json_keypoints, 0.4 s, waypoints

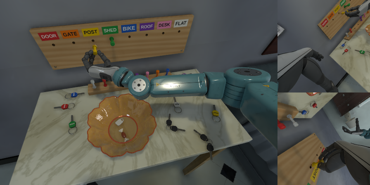R 630 45 225, 97 12 21, -12 99 -1, 9, tips 15 35 124, 24 57 125, 6 60 125. L 451 400 241, -1 0 -100, -99 15 1, 96, tips 15 12 123, 21 -106 124, 4 -106 125. Base. Head -13 49. Camera 175 -17 504, 64 -14 -75, -22 -98 0
{"right": {"points": [513.4, 30.0, 199.6, 631.4, 30.4, 225.4, 627.9, 58.8, 225.1], "thumb": [15.1, 34.7, 124.4], "index": [24.2, 56.6, 125.1], "middle": [6.4, 59.8, 124.9]}, "left": {"points": [451.4, 399.1, 360.6, 393.4, 408.3, 241.0, 508.0, 391.0, 240.2], "thumb": [15.1, 12.0, 123.1], "index": [21.2, -105.7, 124.2], "middle": [4.1, -106.2, 125.3]}, "base": [0.0, 0.0, 0.000], "head": [-0.219, 0.854]}

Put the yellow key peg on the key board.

{"right": {"points": [528.8, 34.6, 211.7, 646.3, 39.5, 237.4, 643.9, 59.3, 237.1], "thumb": [15.7, 42.9, 121.8], "index": [22.4, 52.2, 123.3], "middle": [6.1, 55.2, 123.5]}, "left": {"points": [451.6, 399.3, 359.6, 393.6, 408.5, 239.9, 508.2, 391.1, 239.2]}, "base": [-0.2, -0.6, 0.000]}
